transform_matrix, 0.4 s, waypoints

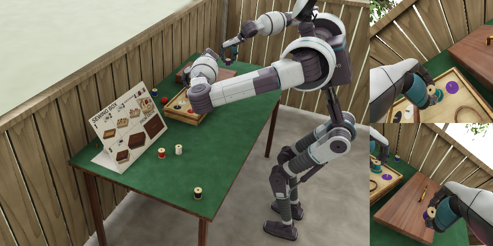R 609 -310 169, -1 0 -100, 100 0 -1, 24, tips 22 34 153, 30 81 155, 6 76 154. L 724 3 104, 1 0 -100, -100 -1 -1, 24, tips 21 -34 153, 30 -79 155, 6 -76 154. Base. Camera -83 1699 1158, 37 -73 -58, -89 -45 1
right matrix: 0.001 1.000 -0.012 0.609 1.000 -0.001 -0.002 -0.310 -0.002 -0.012 -1.000 0.169; gripper: 0.024; thumb: 0.022 0.034 0.153; index: 0.030 0.081 0.155; middle: 0.006 0.076 0.154
left matrix: 0.006 -1.000 0.005 0.724 -1.000 -0.006 0.000 0.003 0.000 -0.005 -1.000 0.104; gripper: 0.024; thumb: 0.021 -0.034 0.153; index: 0.030 -0.079 0.155; middle: 0.006 -0.076 0.154
base: 0.000 0.000 0.000

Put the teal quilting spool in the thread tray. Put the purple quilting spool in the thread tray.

right matrix: -0.002 1.000 -0.003 0.609 1.000 0.002 0.008 -0.310 0.008 -0.003 -1.000 0.169; gripper: 0.008; thumb: 0.023 0.043 0.151; index: 0.030 0.073 0.153; middle: 0.006 0.075 0.153
left matrix: 0.018 -1.000 0.007 0.724 -1.000 -0.018 -0.001 0.003 0.001 -0.007 -1.000 0.096; gripper: 0.009; thumb: 0.023 -0.043 0.151; index: 0.029 -0.072 0.153; middle: 0.006 -0.074 0.153
base: -0.001 0.000 0.000
